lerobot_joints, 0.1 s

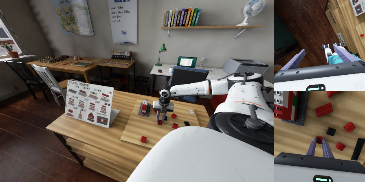R joints 84 99 -110 108 -98 65 67, 290 -521 43, 0 0 -100, -83 -55 0, 25. L joints -14 141 46 94 142 -103 38, 358 258 494, 0 0 -100, 0 -100 0, 128. Torso joints 388. Base. Head -49 33. Camera 127 -67 597, 55 -64 -55, -76 -65 0
{"right_j1.pos": 84.5, "right_j2.pos": 99.1, "right_j3.pos": -110.1, "right_j4.pos": 108.1, "right_j5.pos": -97.8, "right_j6.pos": 65.4, "right_j7.pos": 67.0, "right_grip.pos": 19, "left_j1.pos": -13.8, "left_j2.pos": 140.8, "left_j3.pos": 46.0, "left_j4.pos": 94.2, "left_j5.pos": 142.1, "left_j6.pos": -102.6, "left_j7.pos": 38.2, "left_grip.pos": 100, "t1.pos": 388.0, "forward.pos": 0.0, "left.pos": 0.0, "turn_left.pos": 0.0, "pan.pos": -49.3, "tilt.pos": 33.1}

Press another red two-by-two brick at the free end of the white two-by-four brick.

{"right_j1.pos": 84.9, "right_j2.pos": 100.0, "right_j3.pos": -108.7, "right_j4.pos": 109.0, "right_j5.pos": -97.5, "right_j6.pos": 67.3, "right_j7.pos": 66.8, "right_grip.pos": 0, "left_j1.pos": -13.8, "left_j2.pos": 140.8, "left_j3.pos": 46.0, "left_j4.pos": 94.2, "left_j5.pos": 142.2, "left_j6.pos": -102.7, "left_j7.pos": 38.2, "left_grip.pos": 100, "t1.pos": 387.8, "forward.pos": -0.1, "left.pos": 0.0, "turn_left.pos": 0.0, "pan.pos": -49.2, "tilt.pos": 33.1}
